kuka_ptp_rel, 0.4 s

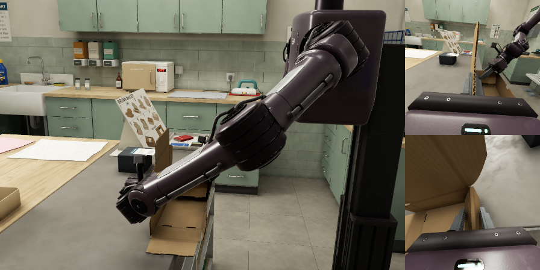R joints 10 47 -68 113 23 -43 64, 442 -95 44, 72 22 -66, 4 -96 -28, 35. L joints 51 49 -91 76 -3 59 48, 493 85 142, 2 -100 -7, -100 -2 0, 2. Torso joints 863. Base. Camera 241 996 517, 13 -96 -26, -99 -14 2

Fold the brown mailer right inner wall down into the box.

R: PTP_REL {A1 0.47, A2 1.04, A3 4.15, A4 -0.26, A5 -10.71, A6 1.39, A7 8.47}
R: GRIP(37.5)
L: PTP_REL {A1 -0.01, A2 0.03, A3 0.00, A4 0.05, A5 0.00, A6 -0.01, A7 -0.03}
L: GRIP(0.0)
